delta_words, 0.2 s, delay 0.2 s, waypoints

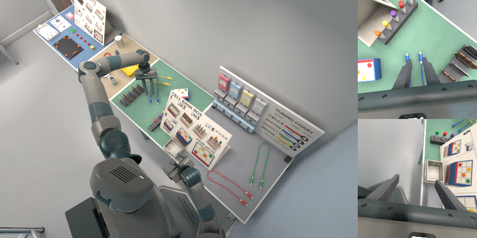R -131 1186 334, -41 77 48, 72 -5 70, 104. L -288 1213 813, 1 93 -36, -100 -1 -7, 32. Camera 2148, -7 89 45, 100 8 0

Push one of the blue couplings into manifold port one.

R right 1 tipaway 0 L left 10 down 18 away 1 tipaway 1 cw 1
